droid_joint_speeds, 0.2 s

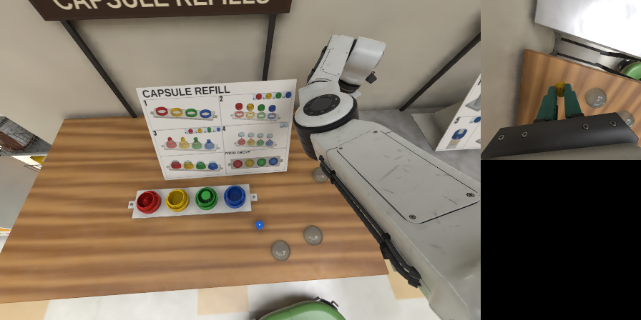R joints -2 62 70 48 -56 -85 -147, 885 -266 70, 1 0 -100, -96 -26 0, 18. Torso joints 546. Base. Head -15 62. Camera 505 178 608, 45 -12 -88, -26 -97 0

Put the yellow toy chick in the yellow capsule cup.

[-0.58, -0.02, 0.26, 1.21, -0.11, -0.48, -0.05, 0.87, -0.004, 0.000, 0.000, 0.00, 0.00, 0.00]
